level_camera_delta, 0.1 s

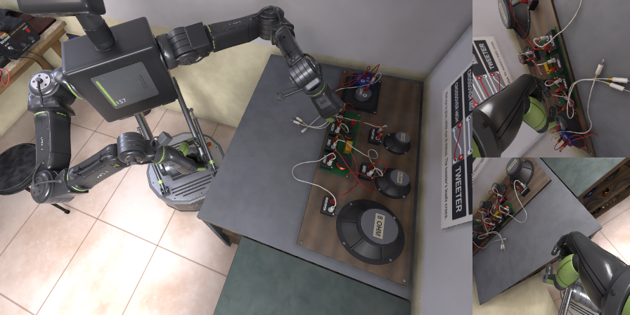R -161 634 368, 46 48 74, 42 62 -67, 11, tips 18 28 107, 18 65 107, 7 44 74, -10 40 66, -22 39 59. L 270 676 542, 49 67 55, -38 -40 83, 10, tips 17 -29 106, 18 -65 108, 7 -43 74, -10 -40 66, -21 -39 59. Base. Camera 807, -8 88 46, 100 9 0

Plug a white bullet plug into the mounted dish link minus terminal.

R500500500500500500501t500500500i500500500m500500499r500500500l501500500 L491513508479485514501t500500500i500500500m500500500l500500500 B500500500
